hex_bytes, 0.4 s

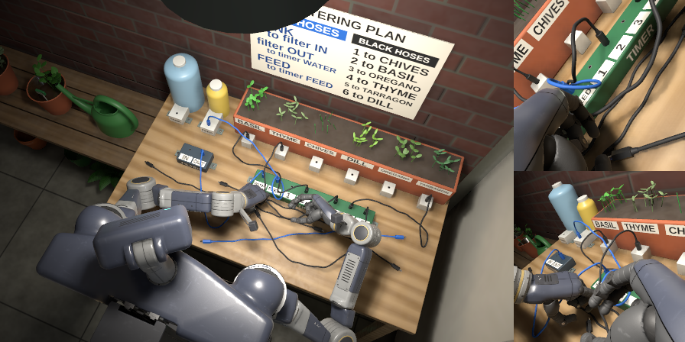R 92 1351 490, -85 53 -5, -5 3 100, 28, tips 15 25 124, 23 68 125, 6 69 125, -10 40 66, -21 39 60. L -26 1478 554, 0 100 0, -74 0 -68, 10, tips 17 -29 107, 18 -65 108, 6 -44 75, -10 -40 66, -21 -39 59. Base. Camera 2372, -1 91 42, 100 2 0

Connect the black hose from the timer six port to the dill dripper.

7E681D7CF7F88377BBB5B8008008008008008008008008008008008008008008008007F98AE8087E37FEE45800800800800800800800800800800800800800800800800800800
